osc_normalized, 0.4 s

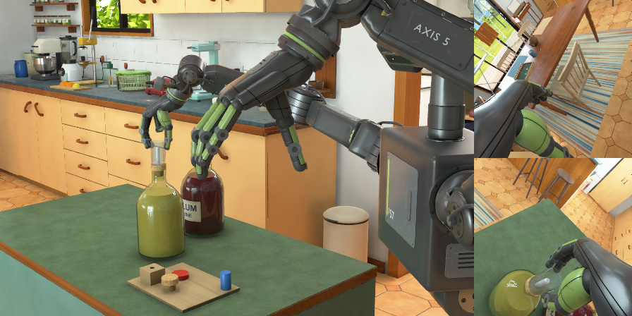R 563 -563 303, 3 2 -100, 77 -64 0, 38, tips 10 18 124, 25 71 125, 7 72 126, -10 43 56, -22 41 51. L 420 371 464, 0 0 -100, -100 0 0, 96, tips 15 12 123, 21 -106 124, 4 -106 125, -13 -107 122, -28 -104 102. Base. Camera 506 1123 643, -9 -97 -22, -100 9 -2

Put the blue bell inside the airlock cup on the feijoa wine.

[-0.001, -0.004, 0.162, 0.000, 0.000, 0.000, -0.23, 0.023, -0.016, 0.001, -0.003, 0.036, 0.001, 0.000, 0.026, -0.005, 0.001, -0.010, 0.037, 0.001, -0.007, 0.024, 0.000, 0.000, 0.000, 0.000, 0.000, 0.000, -1.00, 0.000, 0.000, 0.000, 0.000, 0.000, 0.000, 0.000, 0.000, 0.000, 0.000, 0.000, 0.000, 0.000, 0.000, 0.000, 0.000, 0.000, 0.000]
